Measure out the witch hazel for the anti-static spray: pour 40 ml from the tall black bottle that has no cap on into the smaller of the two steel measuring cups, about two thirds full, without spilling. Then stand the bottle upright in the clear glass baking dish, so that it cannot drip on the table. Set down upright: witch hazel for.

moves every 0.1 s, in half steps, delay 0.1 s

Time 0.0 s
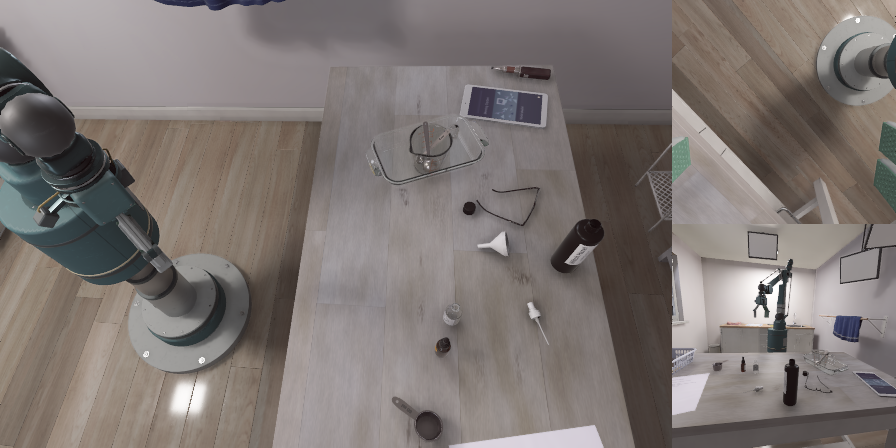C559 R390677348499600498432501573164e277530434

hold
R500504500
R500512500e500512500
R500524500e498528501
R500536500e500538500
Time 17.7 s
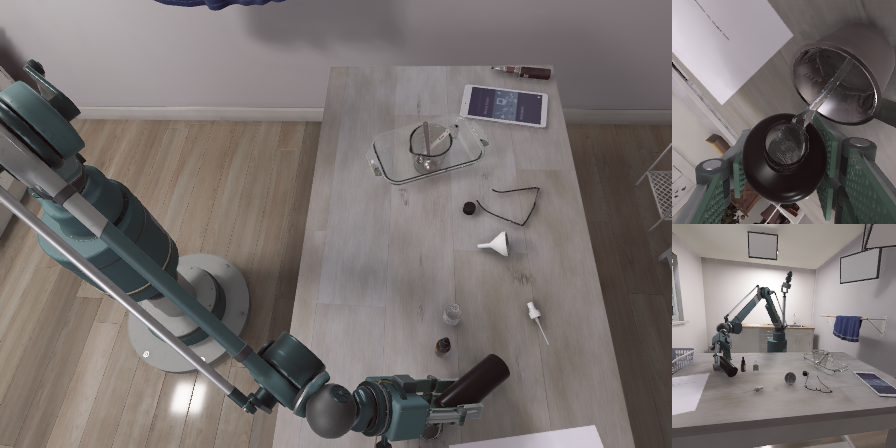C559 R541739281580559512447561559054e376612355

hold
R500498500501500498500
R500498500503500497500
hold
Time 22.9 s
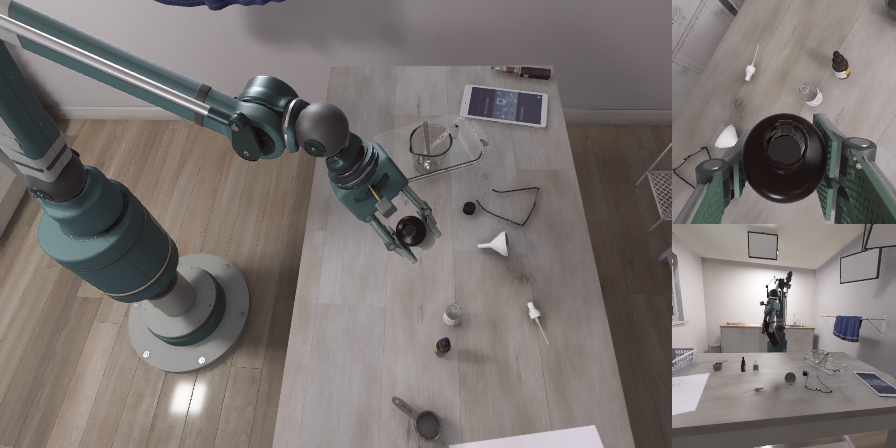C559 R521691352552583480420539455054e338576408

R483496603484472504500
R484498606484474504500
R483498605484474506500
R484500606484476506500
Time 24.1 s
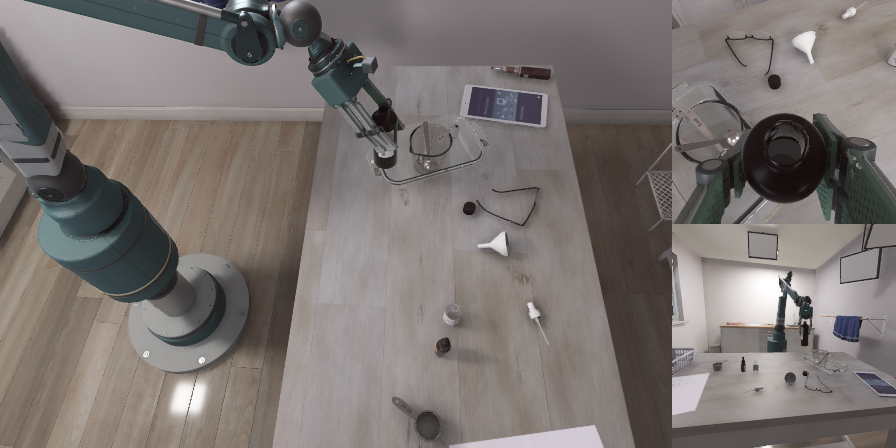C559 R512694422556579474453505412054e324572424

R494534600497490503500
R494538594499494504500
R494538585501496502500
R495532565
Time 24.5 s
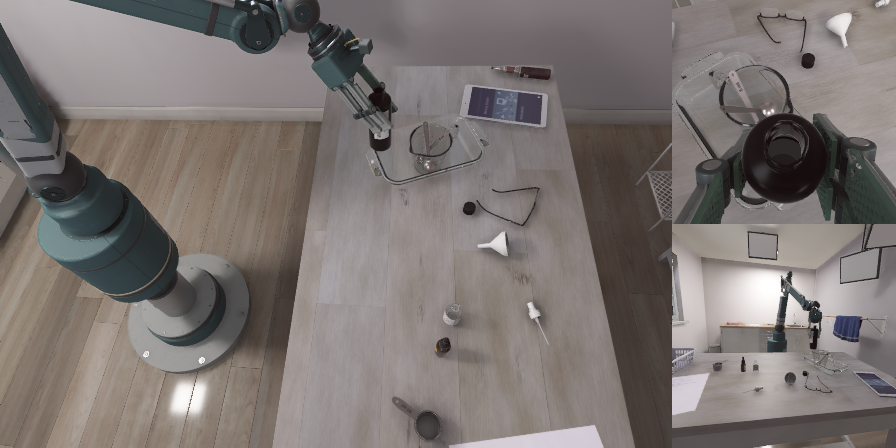C559 R510702444557578474458500409054e329573429

R495522544
R499510520
hold
R501500498
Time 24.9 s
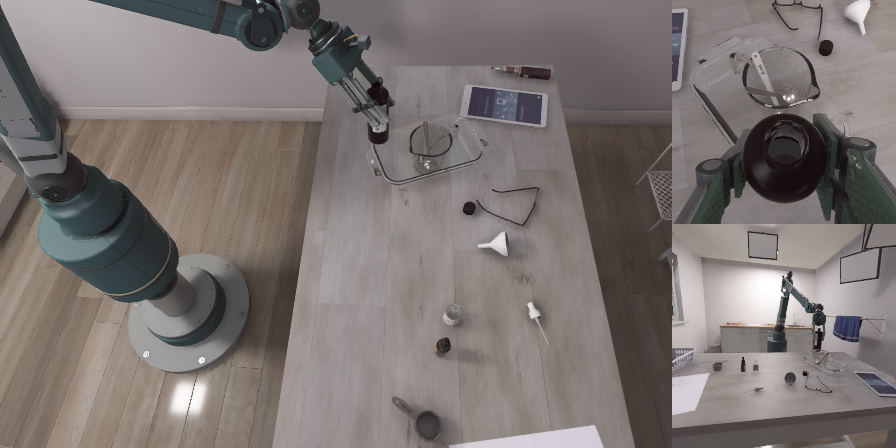C559 R510707452557578474458500409054e332574432

hold
R500498500
hold
hold
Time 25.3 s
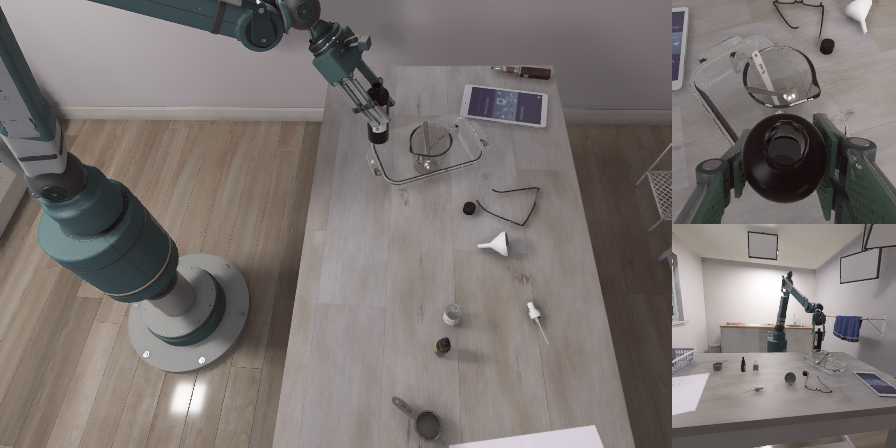C559 R510707452556579475459501409054e332574432

R500498500
hold
hold
R514498495498498501500
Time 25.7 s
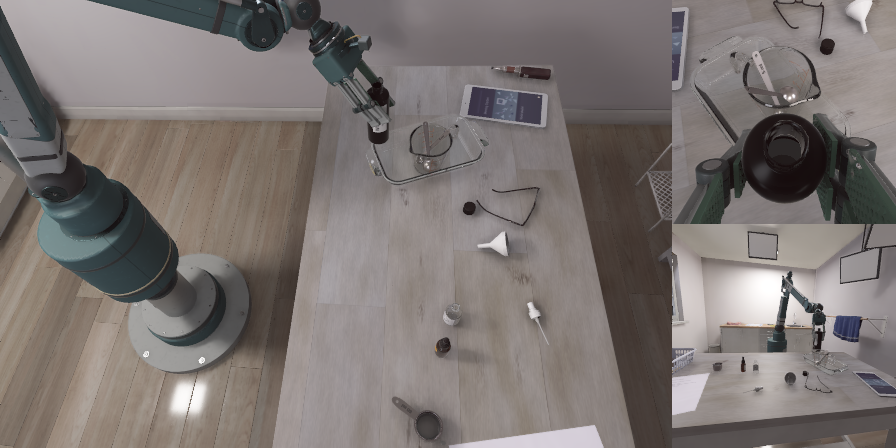C559 R510707452556579475459501409054e332574432

R530502489
R548520482
R551534478
R539552486499500502500
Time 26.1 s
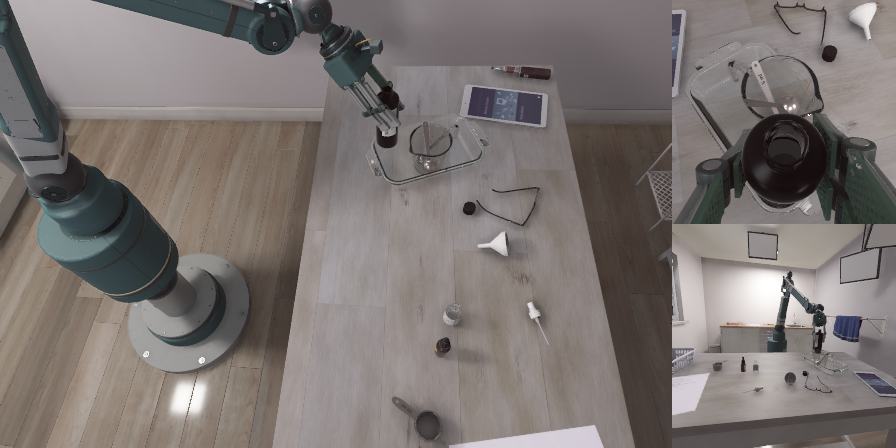C559 R518710449556579475459500409054e338576433

R516556496
R504548499
R498534499
R498520499500498500500
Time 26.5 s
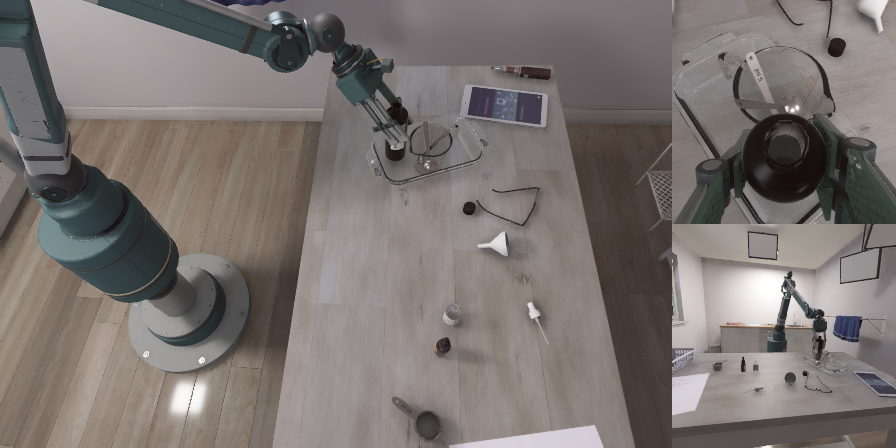C559 R522721448556579475459499409054e348579434

R500514500
hold
hold
hold
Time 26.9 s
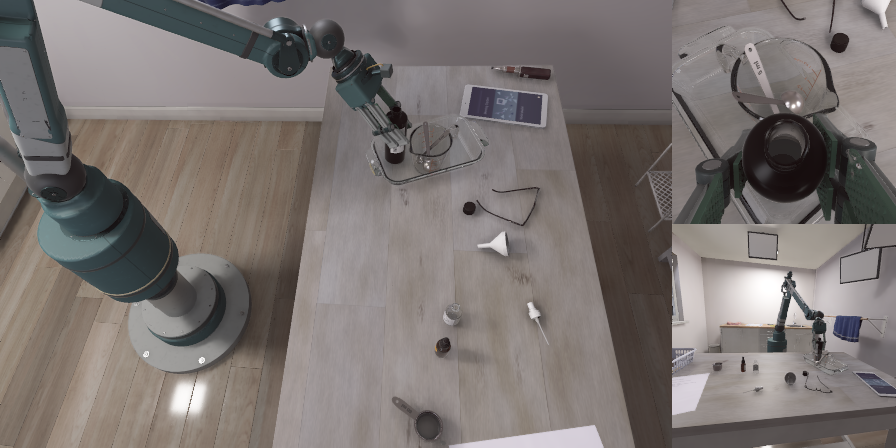C559 R521724448556579475460499408054e350580435

hold
hold
R500500500
hold
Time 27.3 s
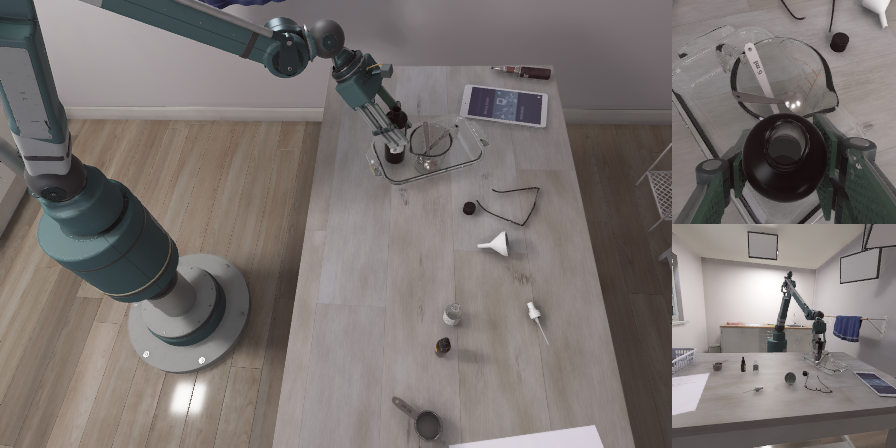C559 R521724448556579475460499408054e350580435

hold
R500502500500502500522
hold
hold
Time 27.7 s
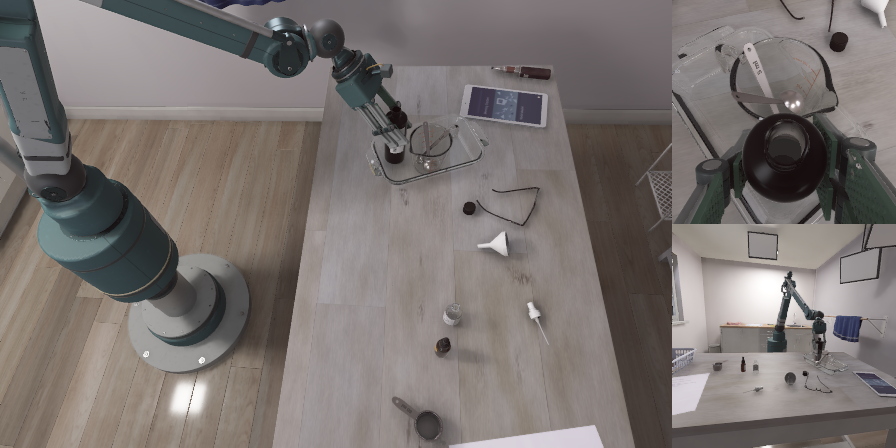C559 R521724448556579475460499409054e350580435

hold
hold
hold
R495494503
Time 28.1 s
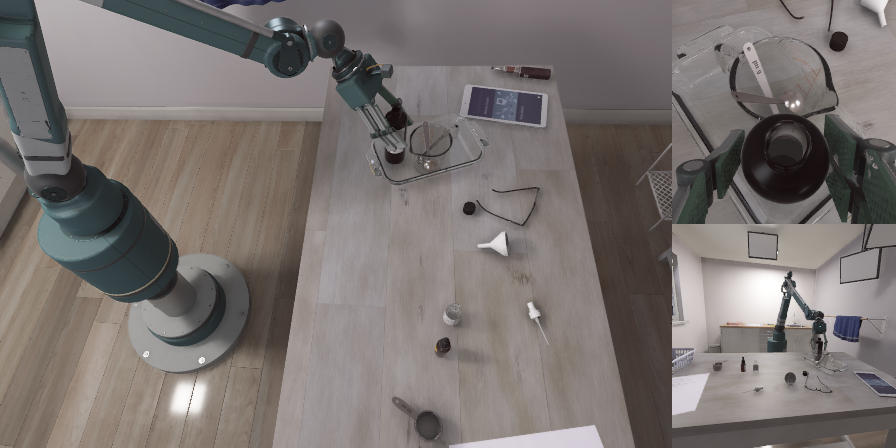C559 R521724448556579475460499409076e350580435

R488484505
R479470509
R472458513
R462446519
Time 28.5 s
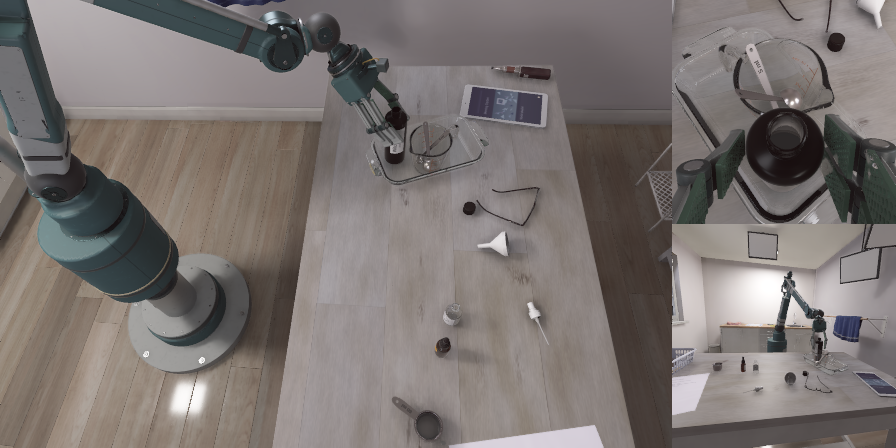C559 R518719449556579475459499409076e346579434

R453436523
R446430525498498499540
R444430524500498500540
R446434525500500500540
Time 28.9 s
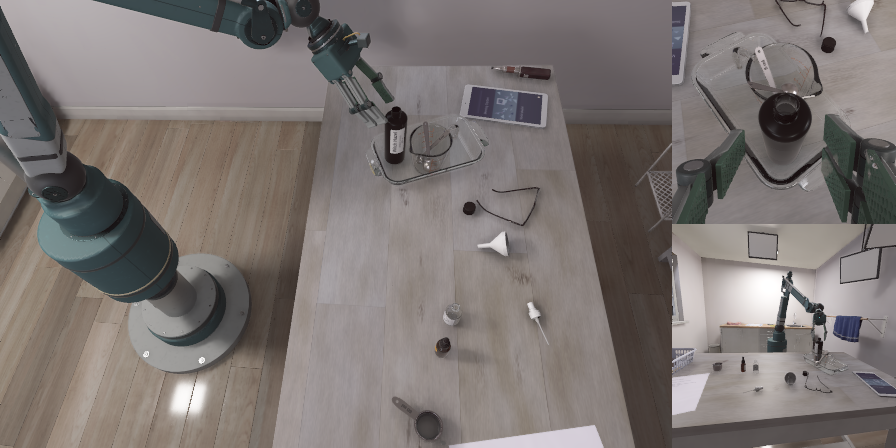C559 R507705454556579475460499408076e332574432

R448438524500500500540
R457448522500500500540
R470462513501500498521
R483480508
